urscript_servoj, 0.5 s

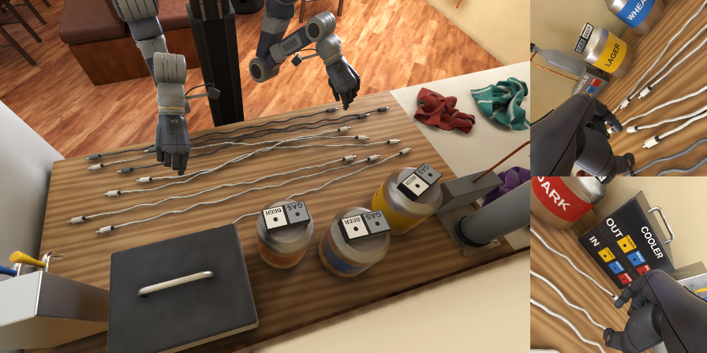R joints -8 22 -4 119 -21 -100 -4, 475 -200 155, 10 -30 -95, 100 1 10, 19, tips 15 22 124, 16 69 125, 6 43 74, -10 40 66, -21 39 60. L joints 90 -9 -62 139 -4 -90 -33, 349 337 124, 5 31 -95, -99 -10 -9, 21, tips 15 -20 125, 16 -69 126, 6 -43 74, -10 -40 66, -21 -39 60. Torso joints 566. Base. Camera 911 -91 736, -50 15 -85, 28 96 0
servoj([-0.1465, 0.3833, -0.0761, 2.0799, -0.3657, -1.7394, -0.0702]) # right
rq_move(205) # right
set_thumb([0.015, 0.022, 0.124]) # right
set_index([0.016, 0.069, 0.125]) # right
set_middle([0.006, 0.043, 0.074]) # right
set_ring([-0.010, 0.040, 0.066]) # right
set_little([-0.021, 0.039, 0.060]) # right
servoj([1.5774, -0.1603, -1.0873, 2.4301, -0.0669, -1.5643, -0.5776]) # left
rq_move(200) # left
set_thumb([0.015, -0.020, 0.125]) # left
set_index([0.016, -0.069, 0.126]) # left
set_middle([0.006, -0.043, 0.074]) # left
set_ring([-0.010, -0.040, 0.066]) # left
set_little([-0.021, -0.039, 0.060]) # left
set_torso([0.566])
set_base([0.000, 0.000, 0.0000])

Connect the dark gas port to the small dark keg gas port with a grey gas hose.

servoj([0.0055, 0.0193, -0.0142, 2.2817, -0.3974, -1.4948, -0.3010]) # right
rq_move(255) # right
set_thumb([0.017, 0.049, 0.117]) # right
set_index([0.018, 0.045, 0.118]) # right
set_middle([0.006, 0.043, 0.072]) # right
set_ring([-0.010, 0.040, 0.064]) # right
set_little([-0.021, 0.039, 0.057]) # right
servoj([1.4842, -0.3112, -0.8484, 2.3251, -0.1644, -1.1720, -0.8828]) # left
rq_move(255) # left
set_thumb([0.017, -0.044, 0.119]) # left
set_index([0.018, -0.048, 0.120]) # left
set_middle([0.006, -0.043, 0.073]) # left
set_ring([-0.010, -0.040, 0.064]) # left
set_little([-0.022, -0.039, 0.058]) # left
